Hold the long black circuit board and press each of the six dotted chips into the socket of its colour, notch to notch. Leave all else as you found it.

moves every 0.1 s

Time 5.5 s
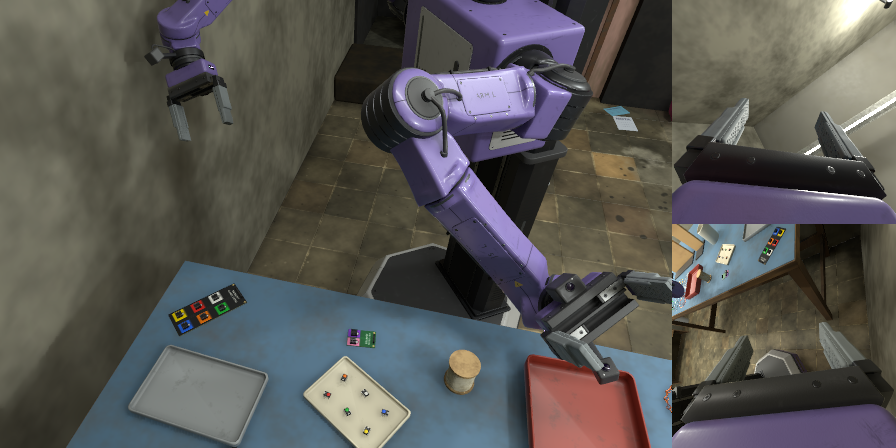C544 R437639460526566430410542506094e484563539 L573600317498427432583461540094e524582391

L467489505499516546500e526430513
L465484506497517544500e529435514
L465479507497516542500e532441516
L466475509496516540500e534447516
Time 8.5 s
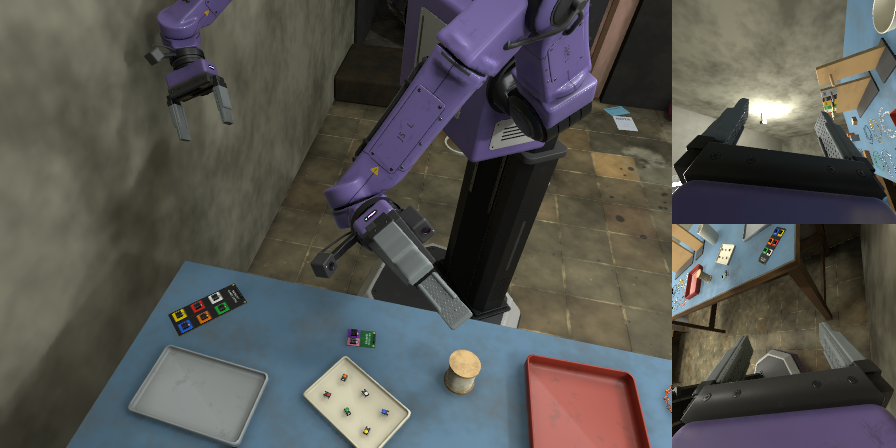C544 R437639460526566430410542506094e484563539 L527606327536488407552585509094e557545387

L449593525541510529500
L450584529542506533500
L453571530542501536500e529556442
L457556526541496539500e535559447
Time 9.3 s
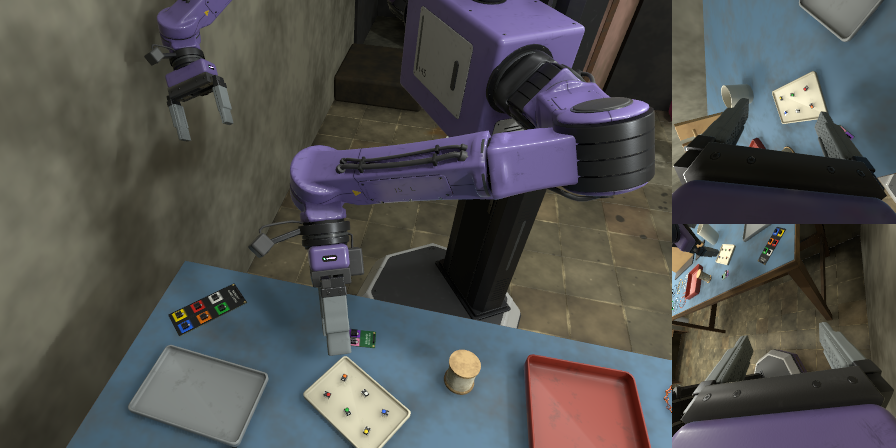C544 R437639460526566430410542506094e484563539 L501645340508576436487565575094e574578355

L494495475523480534500e550546484
L501491470519480530500e545537491
L507490469515481525500e540531495
L509490472511484520500e533524498
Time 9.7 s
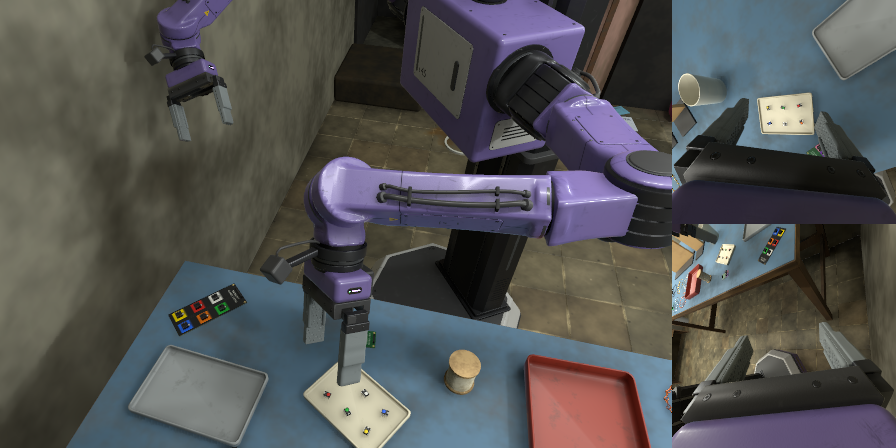C544 R437639460526566430410542506094e484563539 L500643332492589455453536581094e588590351

L509491477507488515500
L507494484504492510500
L504496491
hold
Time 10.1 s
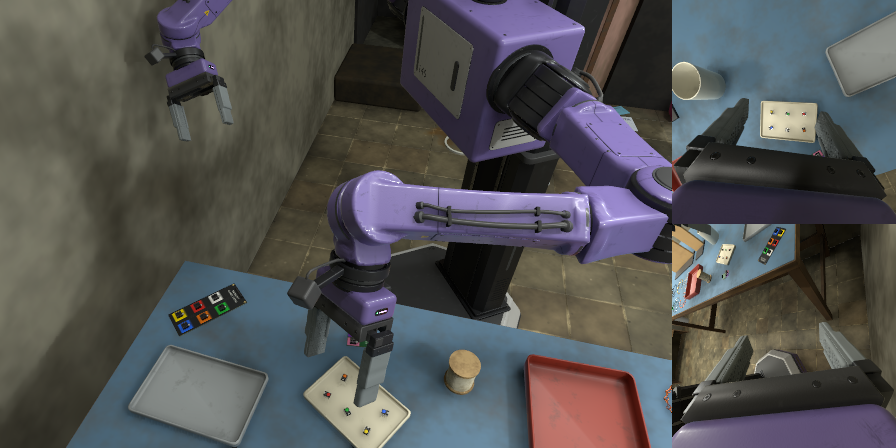C544 R437639460526566430410542506094e484563539 L502641326484590460440524577094e595595351

hold
hold
R500500499500500500460 L500500500500500500460
R501501496500500501460 L501503500501501501460
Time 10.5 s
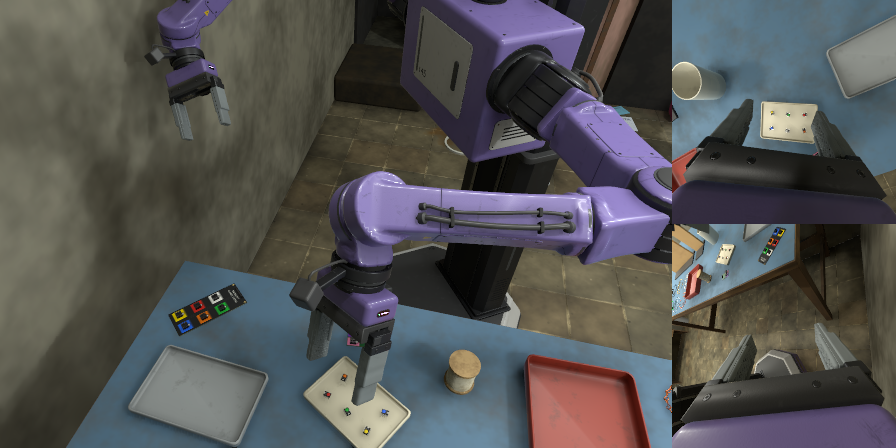C544 R437639460526566430410542506067e484563539 L502640326484590460440523577067e595595351

R503502490499500502460 L500506500501502502460
R506505480498500503460 L501512500503504503476
R509508468496499505460 L501518500504507505500
R512512453495499508486 L501527499507510507500
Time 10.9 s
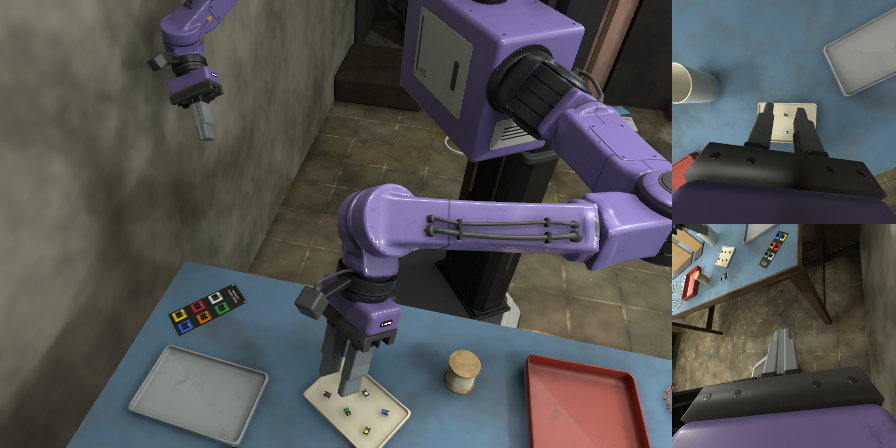C544 R438641453524565428408539504000e484564536 L502644326479591464443519580030e597597351

R515515441494499510500 L501534499508512509500
R516517434493500511500 L501535499509513509500
R518518430492500512500 L501532499508512508500
R518518429492500512500 L501526499507510507500
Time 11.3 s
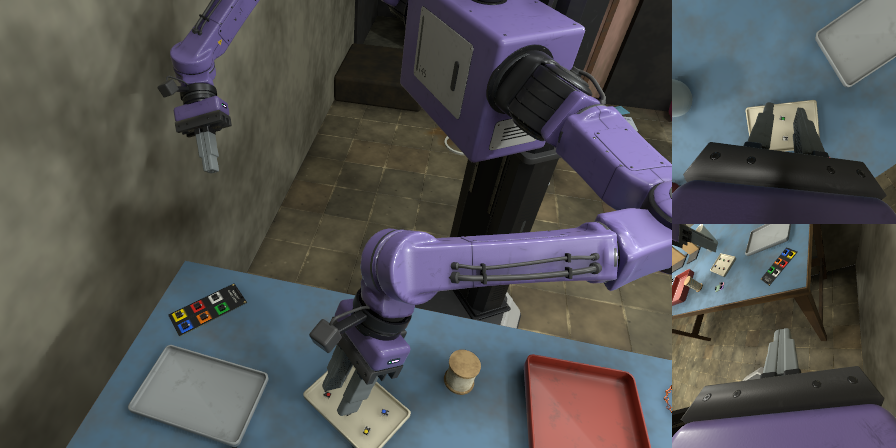C544 R443646433518562424404528501000e483567528 L503655325467591476453507588030e603601352

R518518429492501512500 L500520500506508506500
R518518429492501512500 L500514500504506504500
R519518429491501512500 L501510500
R519518429491501512500
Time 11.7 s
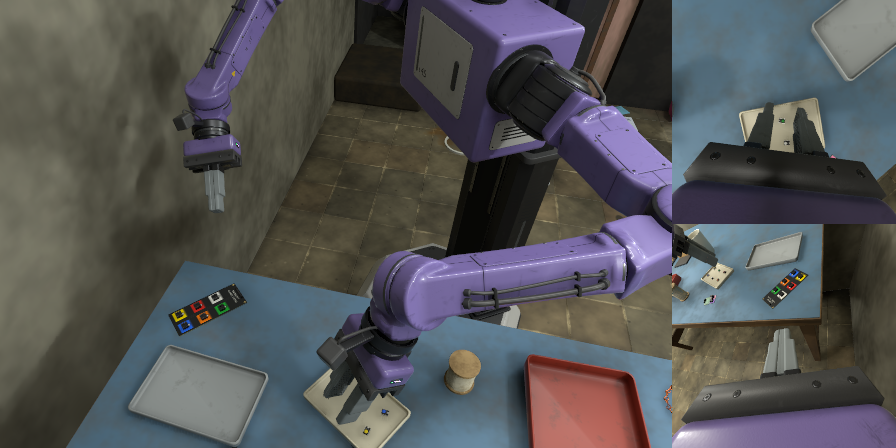C544 R448652411510558419401516499000e483575517 L503659325462591482458501591030e605603353

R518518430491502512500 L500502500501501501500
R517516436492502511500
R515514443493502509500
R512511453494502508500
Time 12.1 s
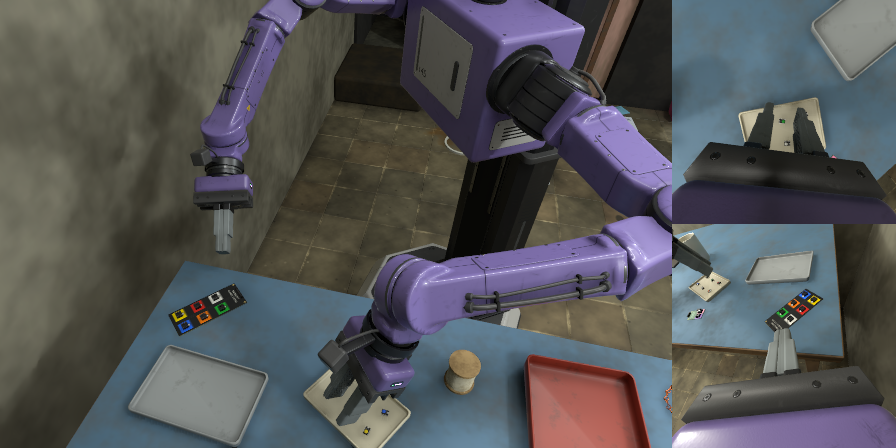C544 R453657391503552415400505500000e484586505 L503660325461591483459500591030e606603353

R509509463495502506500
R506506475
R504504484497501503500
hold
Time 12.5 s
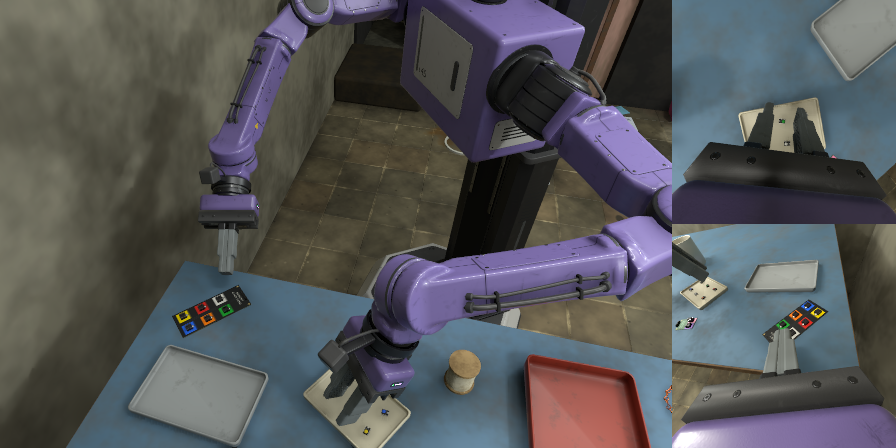C544 R455659383500549413400501501000e487593499 L503660325461591483459500591030e606603353

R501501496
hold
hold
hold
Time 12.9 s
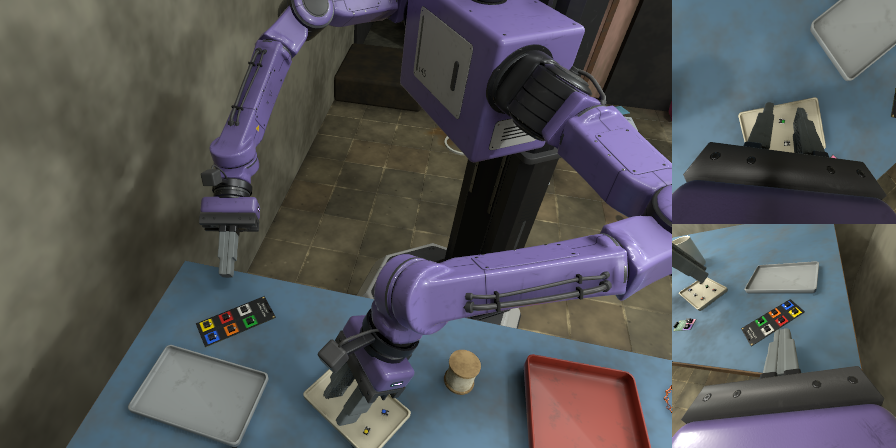C544 R455659383499548412400500501000e487594499 L503660325461591483459500591030e606603353

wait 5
R504500498 L501501501501500498500
R510500496500499500500 L501502501501499497500
R522500491500497500500 L501504501502499495500
R531500486500495500500 L501505501503498494500
